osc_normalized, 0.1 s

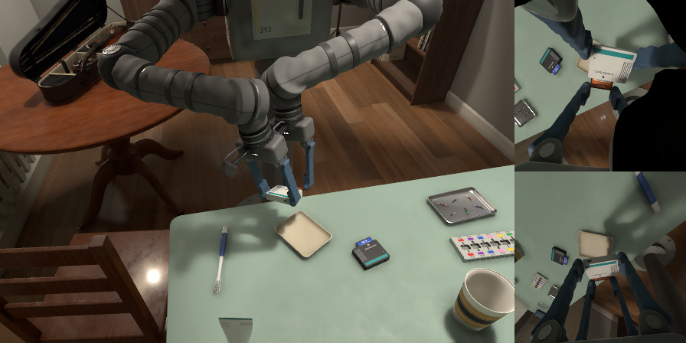R 590 -115 148, 8 25 -96, -67 -70 -24, 69. L 541 -56 132, 25 10 -96, -64 -73 -24, 38. Camera 1119 -232 713, -73 10 -67, 17 99 -4

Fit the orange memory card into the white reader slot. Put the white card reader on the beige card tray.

[0.000, 0.000, 0.000, 0.000, 0.000, 0.000, 0.06, 0.016, -0.014, 0.005, 0.000, 0.000, 0.000, 0.53]
